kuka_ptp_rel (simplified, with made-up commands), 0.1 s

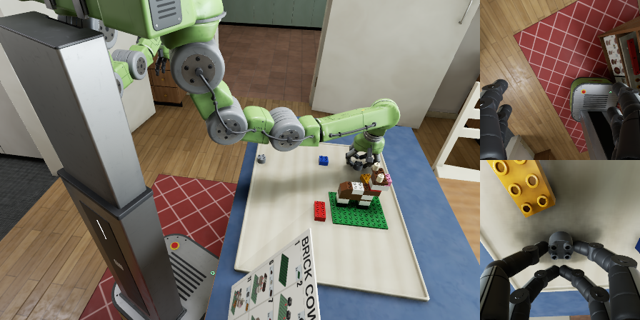R joints 42 21 39 39 159 111 -9, 545 -527 893, 27 11 -96, -38 93 0, 28, tips 18 -21 146, 18 24 146, -18 5 147, -18 -7 147. L joints 22 -10 89 33 121 146 -170, 490 358 997, 0 0 -100, 0 -100 0, 126, tips 18 74 147, 18 -74 147, -18 -74 147, -18 74 147. Torso joints 740. Base. Camera -371 -637 1580, 62 44 -65, 58 -81 1

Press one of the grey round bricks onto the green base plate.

R: GRIP(10.5)
R: SET_thumb({thumb_x 0.0, thumb_y 11.9, thumb_z -6.4})
R: SET_index({index_x 0.0, index_y -16.3, index_z -9.9})
R: SET_middle({middle_x 0.0, middle_y -14.7, middle_z -13.0})
R: SET_ring({ring_x 0.0, ring_y 15.1, ring_z -12.9})
